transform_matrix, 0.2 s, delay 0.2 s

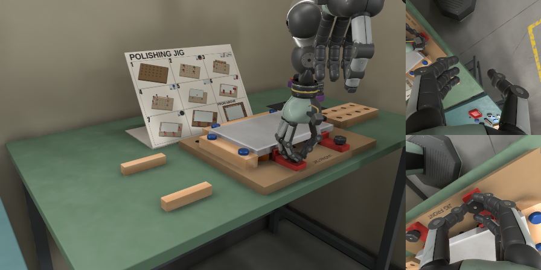R 416 70 59, 0 0 -100, 92 40 0, 24, tips 0 -18 144, 23 7 143, 0 24 148, -23 6 142. L 381 333 304, 0 0 -100, -19 98 0, 54, tips 0 37 145, 23 -35 146, 0 -35 146, -23 -35 146. Base. Camera 475 886 405, 20 -91 -36, -98 -22 0
right matrix: -0.399 0.917 0.004 0.416 0.917 0.399 -0.002 0.070 -0.004 0.003 -1.000 0.059; gripper: 0.024; thumb: 0.000 -0.018 0.144; index: 0.023 0.007 0.143; middle: 0.000 0.024 0.148; ring: -0.023 0.006 0.142
left matrix: -0.982 -0.189 0.002 0.381 -0.189 0.982 -0.002 0.333 -0.001 -0.002 -1.000 0.304; gripper: 0.054; thumb: 0.000 0.037 0.145; index: 0.023 -0.035 0.146; middle: 0.000 -0.035 0.146; ring: -0.023 -0.035 0.146
base: 0.000 0.000 0.000

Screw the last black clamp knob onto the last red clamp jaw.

right matrix: -0.392 0.920 0.006 0.416 0.920 0.392 -0.012 0.069 -0.013 0.001 -1.000 0.059; gripper: 0.009; thumb: 0.000 0.005 0.133; index: 0.023 0.005 0.142; middle: 0.000 0.000 0.139; ring: -0.023 0.005 0.141
left matrix: -0.982 -0.189 0.002 0.381 -0.189 0.982 -0.001 0.333 -0.001 -0.001 -1.000 0.304; index: 0.023 -0.036 0.146; middle: 0.000 -0.034 0.146
